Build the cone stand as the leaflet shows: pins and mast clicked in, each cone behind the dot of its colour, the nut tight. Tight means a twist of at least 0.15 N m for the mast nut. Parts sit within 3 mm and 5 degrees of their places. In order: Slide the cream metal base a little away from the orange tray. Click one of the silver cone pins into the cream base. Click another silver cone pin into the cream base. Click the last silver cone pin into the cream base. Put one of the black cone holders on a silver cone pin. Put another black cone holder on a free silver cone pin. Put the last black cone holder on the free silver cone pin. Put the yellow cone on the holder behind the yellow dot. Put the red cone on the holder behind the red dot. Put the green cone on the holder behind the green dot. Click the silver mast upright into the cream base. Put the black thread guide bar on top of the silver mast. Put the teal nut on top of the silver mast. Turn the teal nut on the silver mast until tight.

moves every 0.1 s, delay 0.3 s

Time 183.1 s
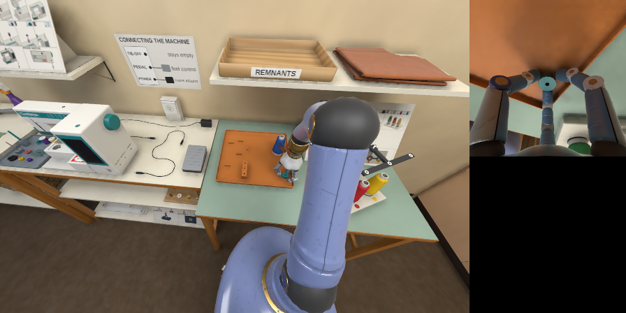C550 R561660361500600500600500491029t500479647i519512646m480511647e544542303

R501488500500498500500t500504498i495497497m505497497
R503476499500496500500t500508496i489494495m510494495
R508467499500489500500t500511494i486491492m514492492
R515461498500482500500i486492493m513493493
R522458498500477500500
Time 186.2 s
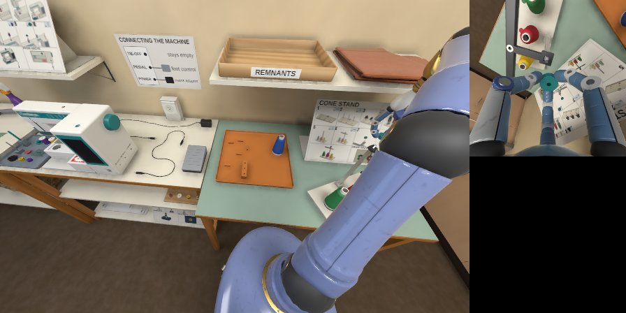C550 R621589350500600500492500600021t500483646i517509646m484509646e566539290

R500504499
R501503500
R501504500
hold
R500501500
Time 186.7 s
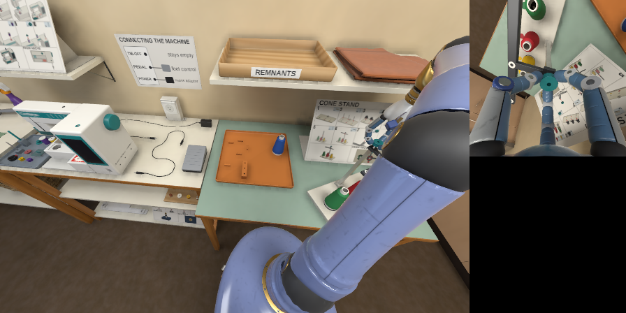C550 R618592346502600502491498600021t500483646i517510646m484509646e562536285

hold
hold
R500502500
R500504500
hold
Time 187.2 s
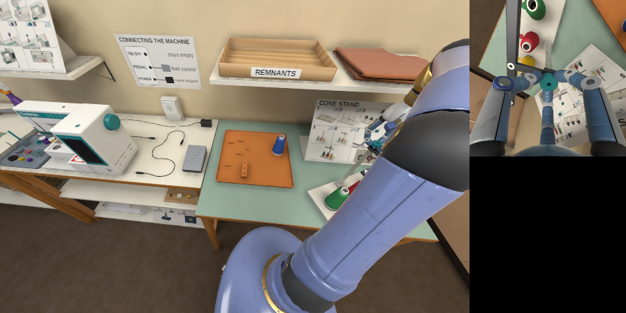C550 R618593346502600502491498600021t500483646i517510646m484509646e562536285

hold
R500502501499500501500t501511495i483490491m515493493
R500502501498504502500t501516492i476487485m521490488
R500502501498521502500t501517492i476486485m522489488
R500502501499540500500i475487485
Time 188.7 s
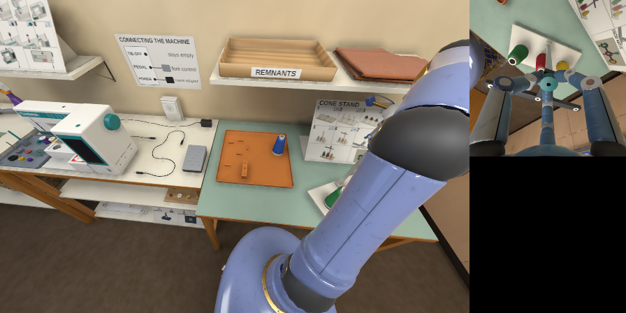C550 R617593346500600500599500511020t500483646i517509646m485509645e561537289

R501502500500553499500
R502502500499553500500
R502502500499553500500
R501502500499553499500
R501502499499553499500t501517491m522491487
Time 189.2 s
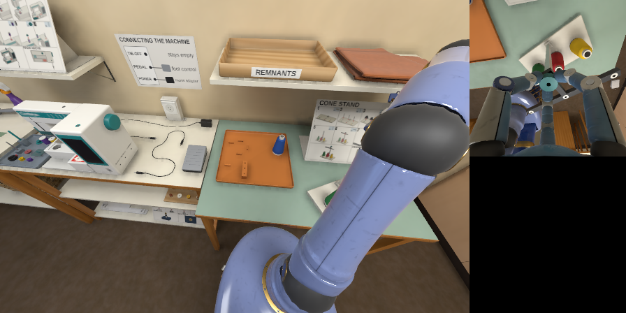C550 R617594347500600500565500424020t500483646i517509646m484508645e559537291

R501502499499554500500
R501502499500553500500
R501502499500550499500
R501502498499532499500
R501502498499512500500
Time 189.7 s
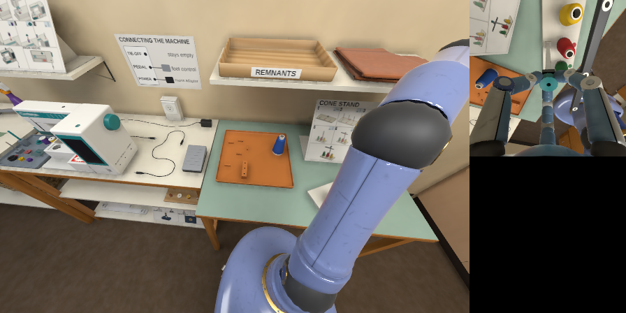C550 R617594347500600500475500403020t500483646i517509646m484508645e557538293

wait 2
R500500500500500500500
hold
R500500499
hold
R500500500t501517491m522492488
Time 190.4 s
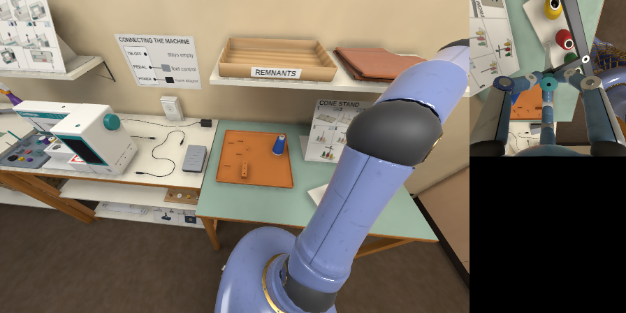C550 R617594347500600500441501419020t500483646i517509646m484508645e555538295

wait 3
R500501499t501512494i483490490m516494492
R501502498500501500500t500504499i495497498m505498498
Rt500499500i501500500m499500500
R501502499499499500500t500499500i501501500m499501500
R500499499499493500500t500498500i501501500m499501500
R500496499500483500500i502502500m499502500
R500496499501467501500t500494500i505503500m496503500
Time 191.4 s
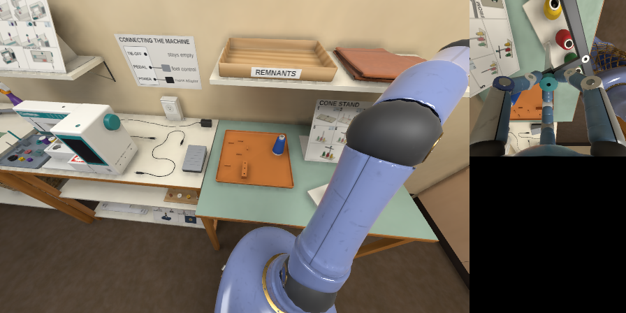C550 R617594347500600501440501420023t500482646i518510646m483509646e555538295

R500498500500452501500t500493500m495504500
R500500500500445500500
R500500500501443500500m498502500
R500499500501443501500
R500500500500443501500
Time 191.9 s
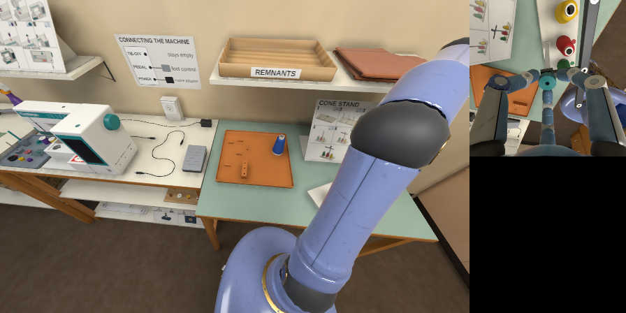C550 R617593347500600500482500402033t500476646i522513646m479512646e556538294

R500500500500443500500
R500500500501444500500
R500500500501444501500
R500500500500443501500
R500499500500443500500
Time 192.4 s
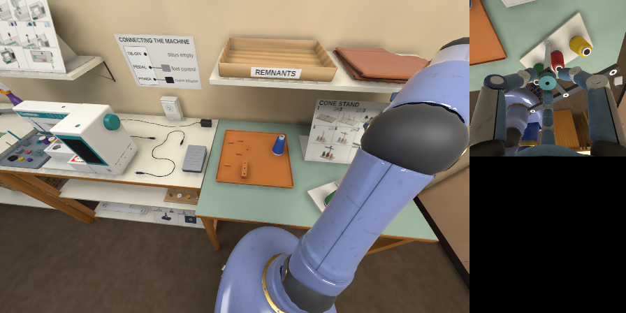C550 R617593346500600500576500436038t500473647i523513646m477514646e559537291

R500499500500444500500
R500500500500444501500
R500500500500444501500
R500500500501444501500
R500500500501443501500
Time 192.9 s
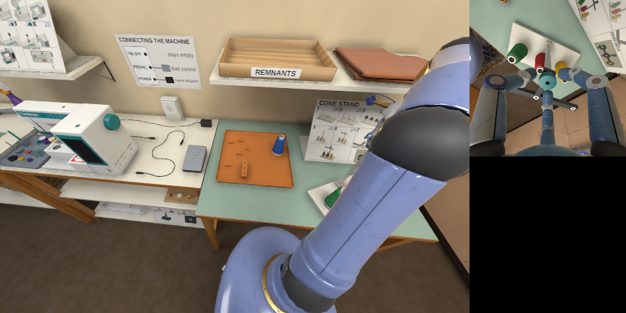C550 R617593346501600500594499533038t500473647i523513646m477514646e561537289

R500500500500443500500
R500500500500443500500
R499500500500444500500
R500500500500444500500
R500500500500444501500
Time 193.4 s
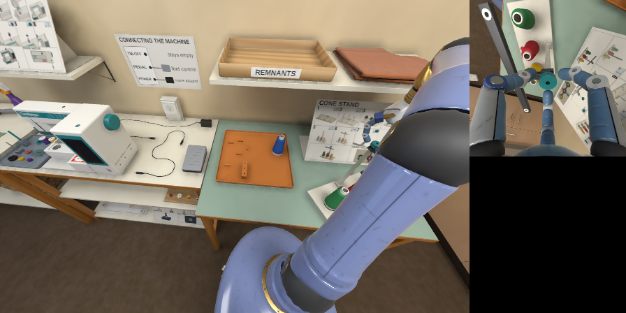C550 R617593346500600500519500598038t500473647i523513646m477514646e563536287

R500500500501444501500
R500500500501443500500
R500499500500443500500
R500499500500443500500
R500500500501444500500
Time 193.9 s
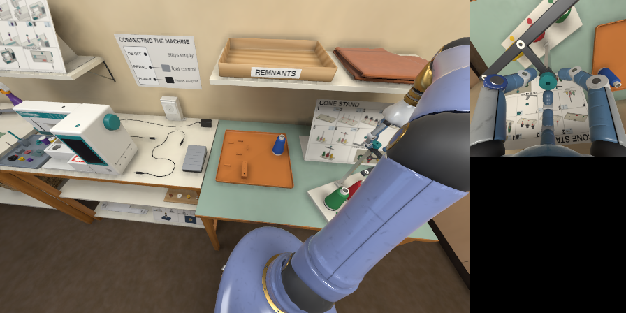C550 R617593347500600500425500566038t500473647i523513646m477514646e565536285

R500500499501443500500
R500500500500447500500
R500500500500467500500
R500500500500488500500
R500499499500498500500
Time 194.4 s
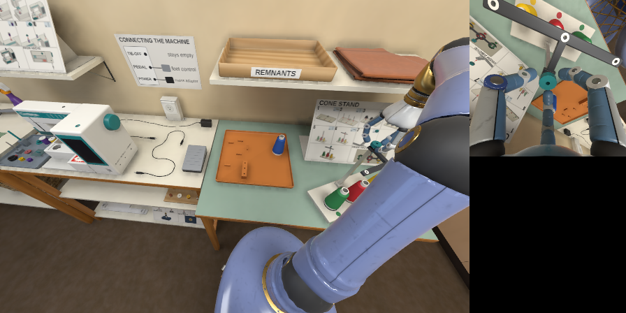C550 R617593347500600500405500468038t500473647i523513646m477514646e566536283

R500500500
hold
hold
hold
Rt500505500i497498500m503498500
R500499500500504500500
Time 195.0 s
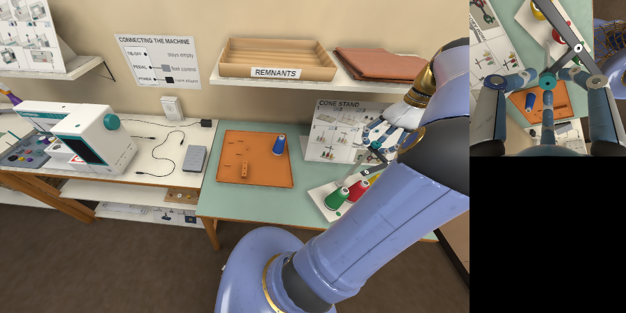C550 R617593346500600500419500442038t500473647i523513646m477514646e567536283

R500499500500523500500t500505500m503498500
R500500500500542500500t500505500i497498500m503498500
R500500500500551500500t500505500i497498500m503498500
R500500500499553500500t500505500i497498500m503498500
R500500500499554500500t500499500i496498500m503498500
R500500500500554500500t500499499m504498500
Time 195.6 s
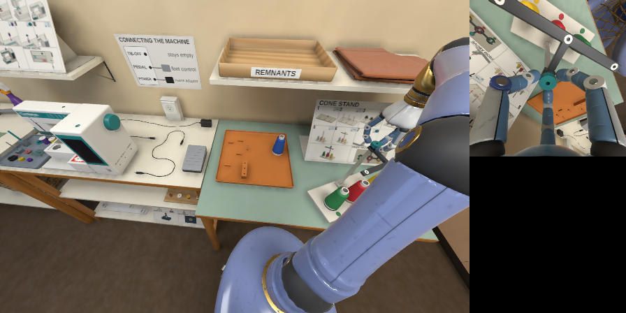C550 R617593346500600500402500479028t500479647i520511646m480512646e566536283

R499500500500553500500t500505498i495499498m504497498
R500500500499553500500t500513495i487493493m513492493
R501500500499553500500t500520491i480489487m520487487
R500500500500553499500t500520490i478487486m522486485
R499499500500553499500
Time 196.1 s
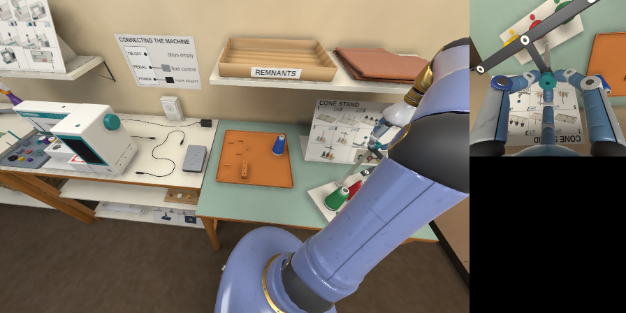C550 R617593347500600500428500570024t500480646i517510646m483511647e565536285

R500499500500553500500m521487486
R500499500500553500500
R500499500500553500500m521487487
R500499500500553500500
R500499500499553500500
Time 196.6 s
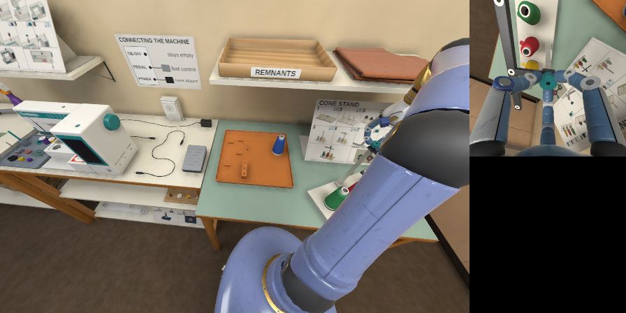C550 R617593346500600500519500598021t500482646i517509646m485510645e563536286

R500499500499553500500
R500499501500553499500
R500499500500553499500
R500499500500553499500
R501499500499553500500m521488487
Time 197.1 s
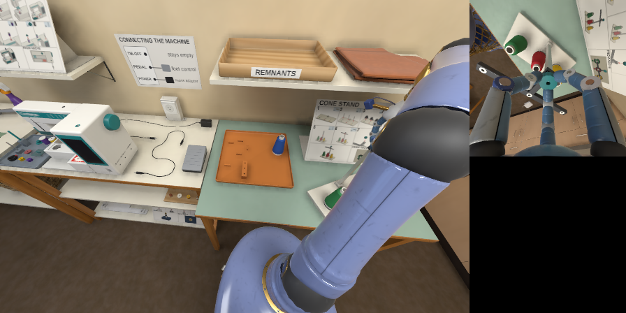C550 R617593346499600500592501539021t500482646i517509646m485510645e561537288

R501499500500554500500
R501499500500554499500
R501499500499553499500
R501499500499553500500
R501499500500553499500
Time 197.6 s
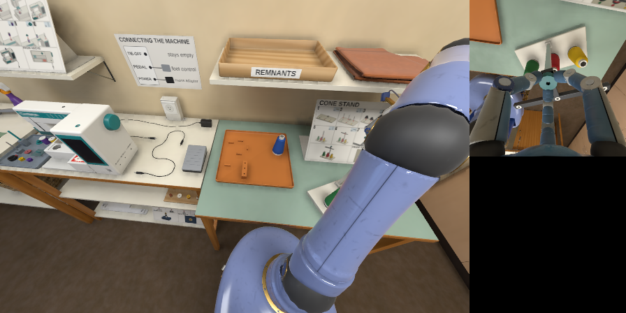C550 R617593346500600500584501445021t500482646i516509646m485510646e560537290

R501499499500553499500t500519490m522489487
R501499499499554499500
R501499499499554500500
R501499499500550500500
R501499499500531500500
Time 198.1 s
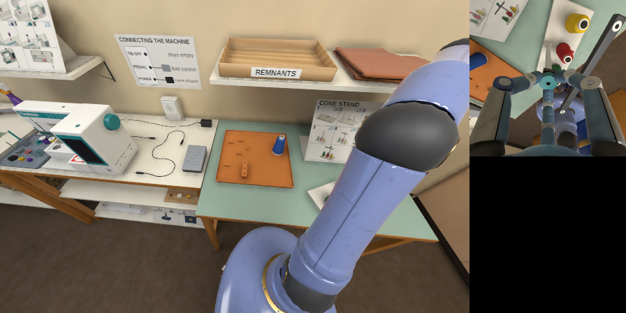C550 R617593347500600500501500400021t500482646i516509646m485510646e557537292

R501499499499512500500
hold
hold
Rt500515493i483490491m517492491
R500499499500500500500t500505498i494496498m506497498
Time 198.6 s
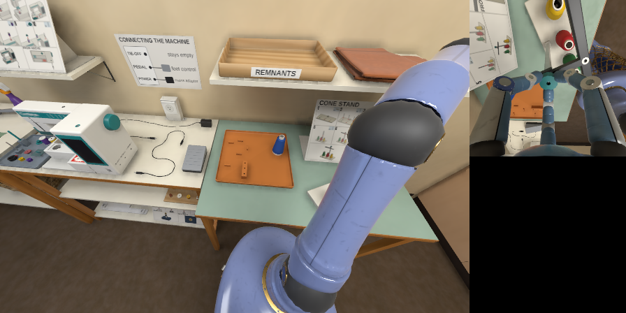C550 R617593347500600500446500416021t500483646i516509646m485510646e556538294

Rt500499500i501500500m499500500
R500500499500497500500t500499500i501500500m499500500
R501500499500478500500t500499499i501501499m499501499
R501500499500458500500t500498499i502501499m499501499
R500500499500449500500t500494500i505503500m496503500
R500500500501447500500t500493500m494503500
R499499500501446501500m495502501
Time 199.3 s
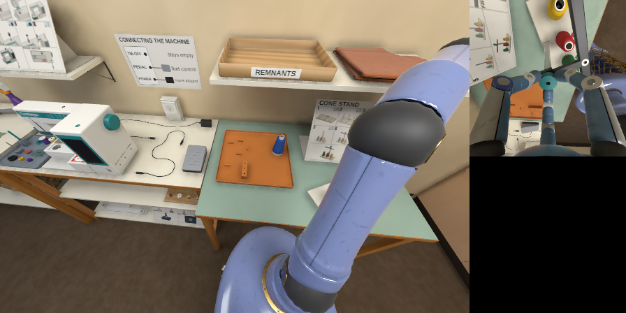C550 R617593347500600500457500410026t500480646i518510646m482511646e556538294

R500499500500446501500t500498500
R500500500500446500500
R500500500501447500500
R500500500501447501500
R500500500500447501500
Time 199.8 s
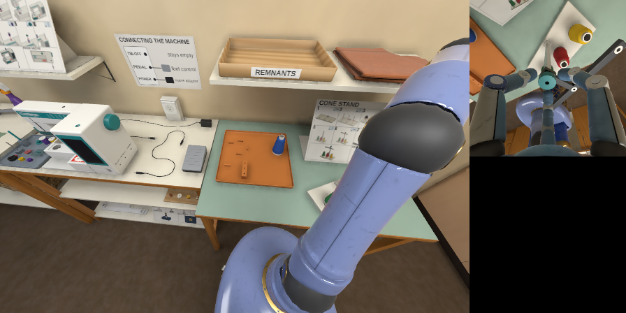C550 R617593346500600500550500413038t500473646i523513646m477514647e558537291

R500500500500447500500
R500499500500447500500
R500499500500446501500
R500500500500447501500
R500500500501447501500
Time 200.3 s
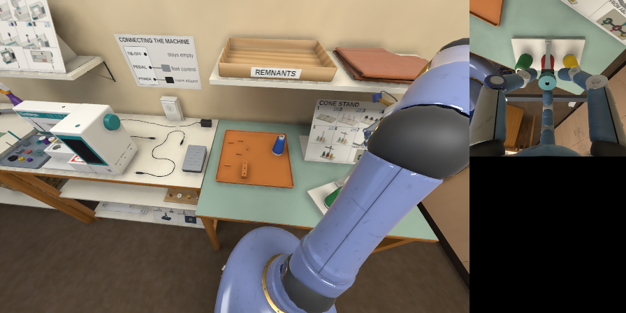C550 R617593346500600500600500494038t500473646i523513646m476514647e560537289

R499500500501446500500
R500500500500446500500
R500500500500446500500
R500500500500447501500
R500500500500447501500
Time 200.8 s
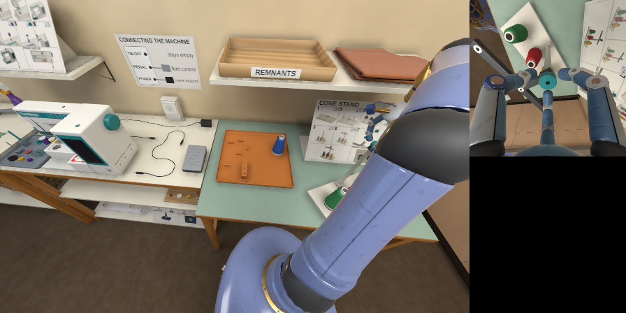C550 R617593347500600500560500580038t500473646i523513646m476514647e562536287

R500500500500447500500
R500500500501446500500
R500499500501446500500
R500499500500447500500
R500500500500446500500
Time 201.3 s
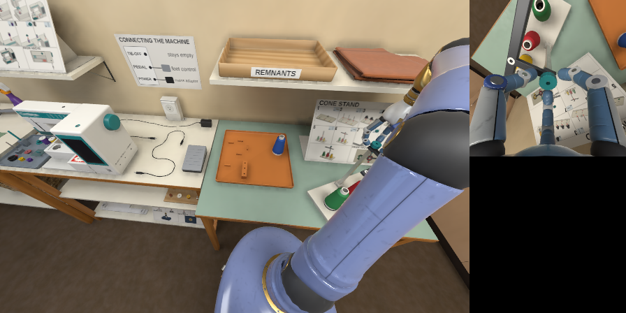C550 R617593347500600500467500594038t500473646i523513646m476514647e564536286

R500500500500446501500
R500500500500446501500
R500500500501447500500
R500500500501447500500
R499499500500450500500
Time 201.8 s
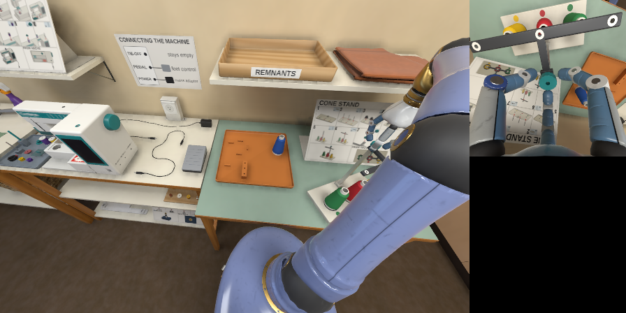C550 R617593347500600500403500523038t500473646i523513646m476514647e566536284

R500500500500469500500
hold
R500500500500498500500
R500499500500500500500
hold
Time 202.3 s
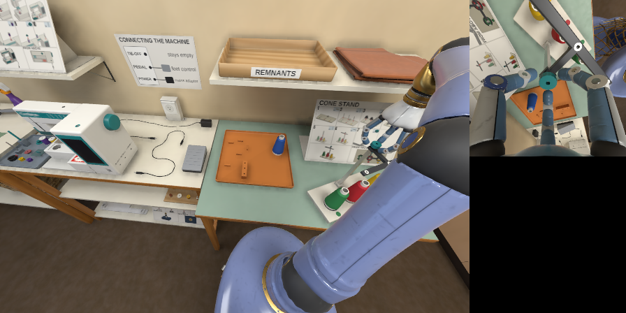C550 R617593347500600500418500442038t500473646i523513646m476514647e567536283

Rt500502501i499499501m503498500
Rt500504501i497498501m504497500
R500500500500504500500t500504500i496498500m504497500
R500500500500522500500t500506500i495497500m505497500
R500500500500542500500t500506500i495497500m505497500
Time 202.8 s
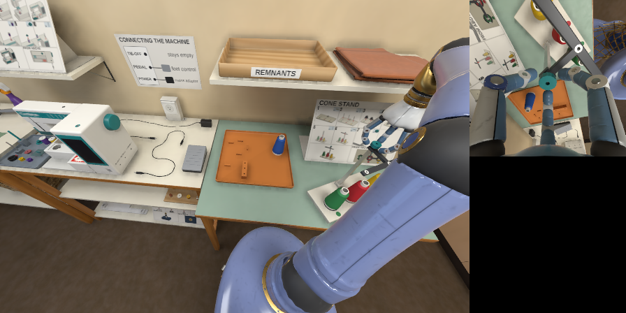C550 R617593346500600500419500441038t500474646i523513646m477514647e567536283

R500500500500551500500t500505500i495497500m505497500
R500500500499553500500i495497500m500500499
R500500500499554500500t500505497i494497497m506497497
R500500500499554499500t500513494i485492492m515491492
R499500500500553499500t500519490i477488485m523486486
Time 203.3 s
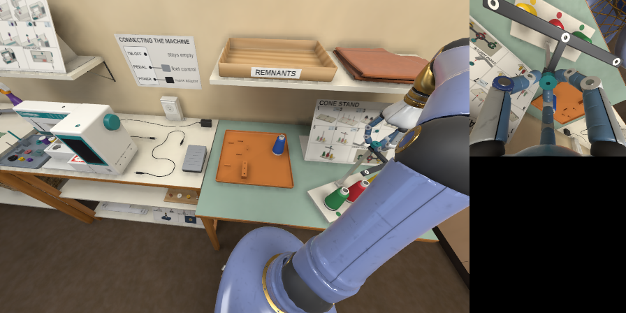C550 R617593347500600500401500487025t500480647i518510647m482510647e566536284

R499500500500553500500t500520490i475487484m524486485
R500499500500554500500m523487486
R500499500499553500500
R500499500500553500500
R500499500500554500500
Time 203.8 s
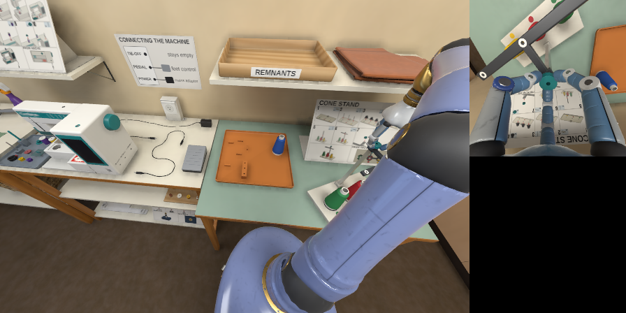C550 R617593346500600500435500576021t500482646i516508646m484509646e564536285

R500499500499553499500
R500499501499554499500
R500499500500553500500
R500499500500553500500
R500499500500553500500
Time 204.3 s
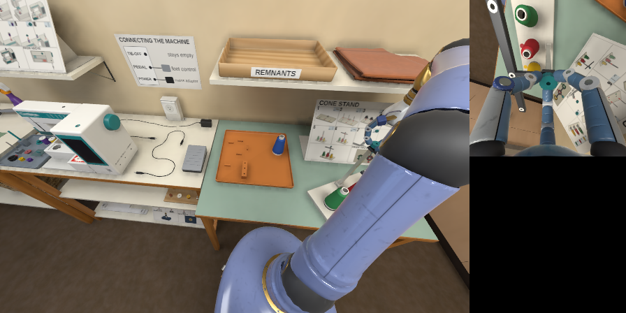C550 R617593346500600500528500596021t500482646i517508646m484509646e563536287

R500499500500553499500
R501499500500554499500
R501499500499554500500
R501499500499553500500
R501499500500553499500
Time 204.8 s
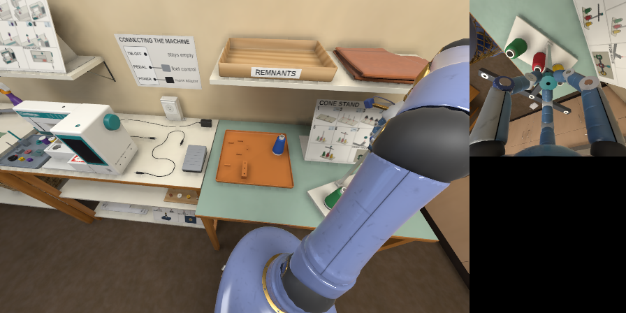C550 R617593346500600500595500531021t500482646i517508646m484509646e561537288

R501499500500554499500
R501499500500554500500
R501499500500553500500
R501499499499554499500
R501499499499554499500
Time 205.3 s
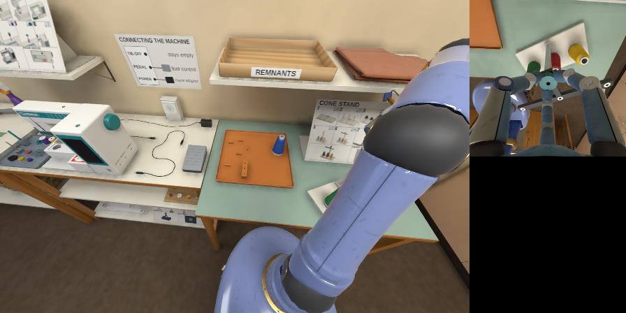C550 R617593347500600500578500437021t500482646i516509646m484508646e559537291

R501499499499554500500
R501499499500553500500
R501499499500550499500
R500499499500531499500m524489486
R500499499500512500500
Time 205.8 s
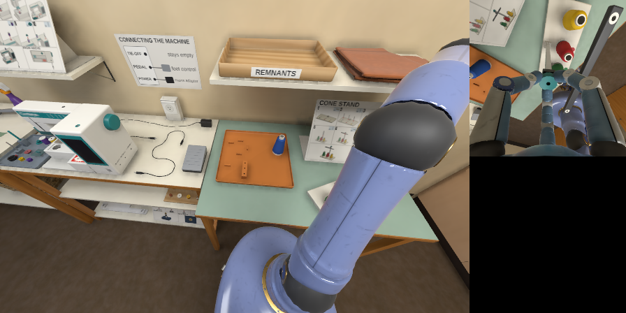C550 R617593347500600500491500400021t500482646i516509646m484508646e557538293

hold
hold
Rt500510495i487493493m512494494
R500499499499500500500t500499500i499500500m501500500
Ri501500500m499500500
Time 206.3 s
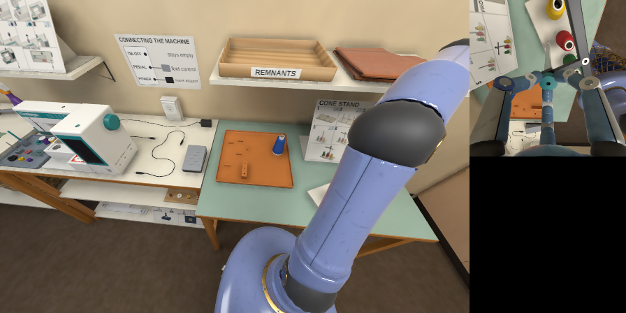C550 R617593347500600500446500416021t500482646i516509646m484508646e556538294

R500500499500497500500t500499500i501501500m499501500
R500500499500479500500t500499499i502501499m499501499
R500500500500458500500t500498500i502502500m499502500
R500500500501448501500t500493500i506503500m495504500
R500499500501446501500t500494500i505503500m495504500
R500499500500446500500m496503500
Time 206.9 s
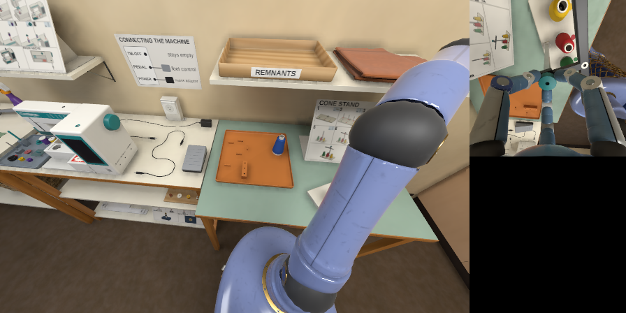C550 R617593346500600500464500407026t500479647i518510646m481509647e556538294

R500500500500447500500
R500500500500447501500
R500500500501446501500
R500500500501446501500
R500500500501447500500
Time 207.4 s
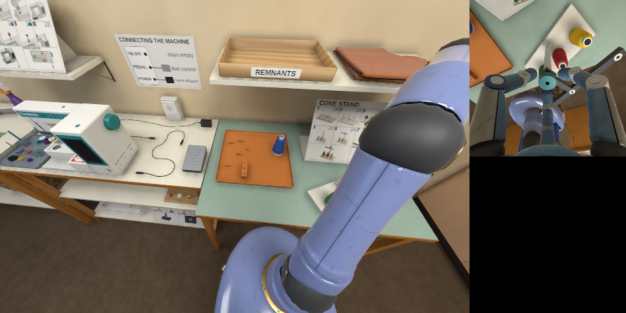C550 R617593346500600500558500418038t500473646i523513646m476514647e558537291

R500499500500447500500
R500499500500446500500
R500500500500447501500
R500500499500447501500
R500500500500447501500
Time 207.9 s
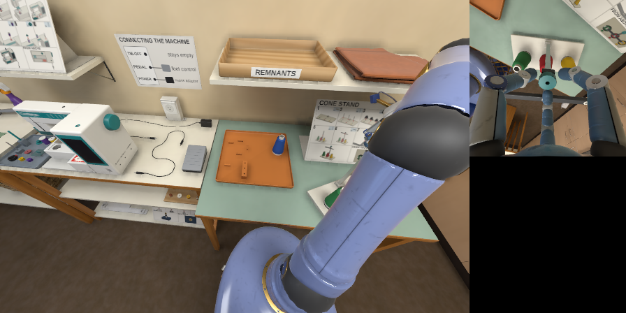C550 R617593347500600500600500504039t500473646i523513646m476514647e560537289

R500500500501447500500
R500500500501446500500
R500500500500446500500
R500500501500446501500
R500500500500446501500
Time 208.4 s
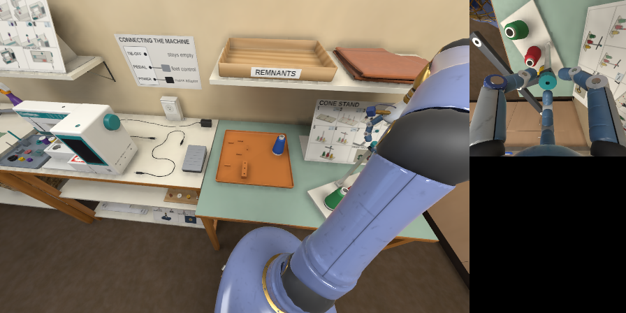C550 R617593346500600500552500585039t500473646i523513646m476514647e562536287

R500499499500446500500
R499500500501447500500
R500500500501447500500
R500500500500446500500
R500499500500446500500
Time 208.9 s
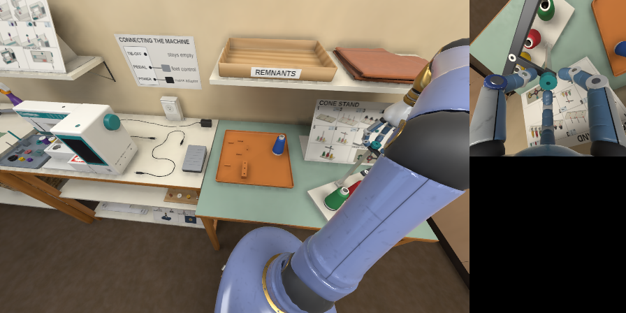C550 R617593346500600500457500591039t500473646i523513646m476514647e564536286

R500499500500446501500
R500500500500446501500
R500500500501447500500
R500500500501447500500
R500500500501450500500
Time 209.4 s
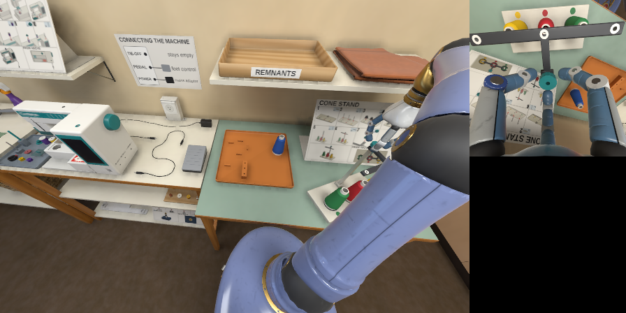C550 R617593346500600500401500514039t500473646i523513646m476514647e566536284

R500500500500468500500
hold
hold
hold
Rt500504500i496498500m504498500
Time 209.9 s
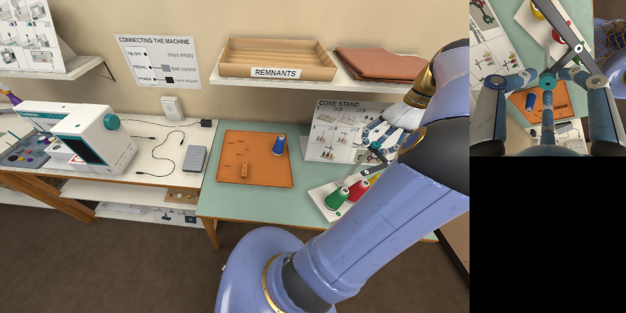C550 R617593346500600500419500441039t500473646i523513646m476514647e567536283

R500500500500504500500
R500500500500522500500t500504500i496498500m504498500
R500500500500542500500t500504500i496498500m504497500
R500500500500552500500t500504500i496498500m504497500
R500499500500553500500t500504500i496498500m504497500
R500499500499553500500t500502500i496498500m505498500
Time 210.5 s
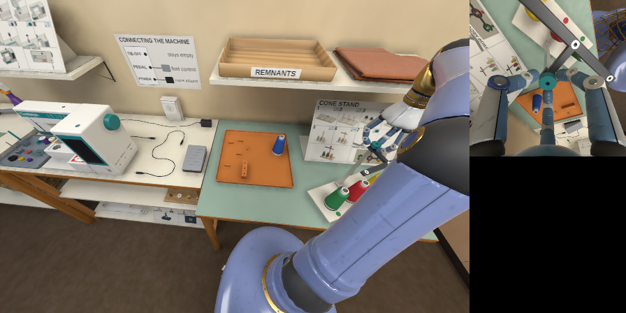C550 R617593346500600500408500460030t500477646i520511646m480512647e567536283

R500500500499554500500t500503499i495498498m505497498
R500500500499554499500t500510495i486493492m514491492
R500500500499554499500t500517491i478488486m521486486
R501500500500554500500t500519490i477487485m522484484
R501499500500553500500t500518491
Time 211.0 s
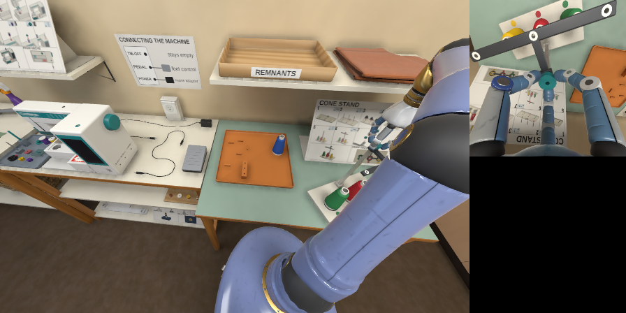C550 R617593346500600500416500554023t500480647i517510647m484511647e565536285

R500499499500553500500
R500499499500554500500m520484486
R500499499499554500500
R500499500499553500500
R500499500500553499500
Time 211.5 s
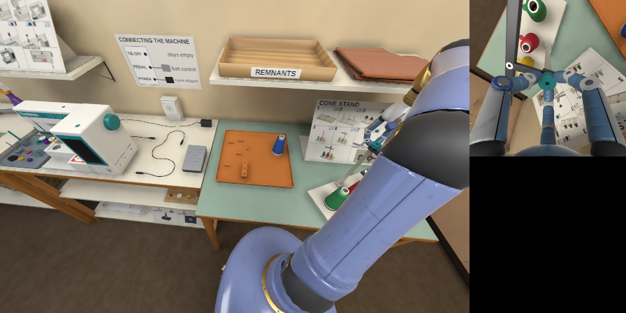C550 R617593346500600500498500600021t500482646i515509646m485510646e563536286

R500499499500554499500
R500499499500554500500
R500499500500553500500
R500499500499553500500m520483486
R500499499499553500500
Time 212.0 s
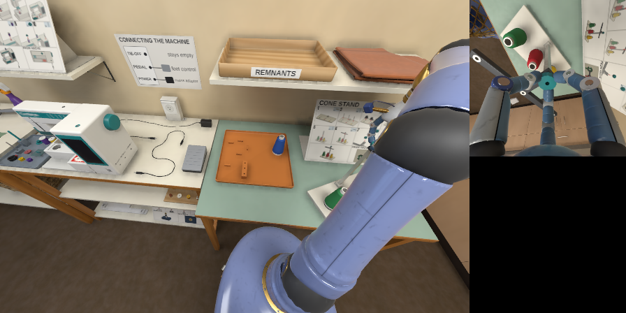C550 R617593346500600500582500557020t500481646i515509646m485510646e561536288

R500499499500554499500
R500499499500553499500
R500499500499553500500
R500499500499554500500
R499499500500554499500i480487487m520483485
